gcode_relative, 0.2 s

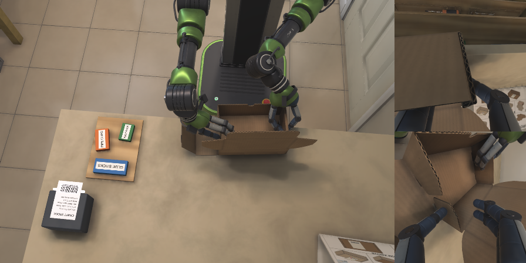R 624 -97 78, 13 76 -64, 11 63 77, 48, tips 0 -33 146, 12 32 146, -12 32 147. L 567 105 38, 62 15 -77, -2 98 18, 4, tips 0 13 144, 12 -10 146, -12 -6 143. Base. Camera 1063 -115 1193, -37 -5 -93, -10 99 -2

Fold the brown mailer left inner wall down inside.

T1 G91 G1 X-0.1 Y-6.5 Z13.3 A-0.7 B-0.3 C-0.5 S47.5
T2 G91 G1 X0.0 Y0.0 Z0.0 A0.0 B0.0 C0.0 S0.0
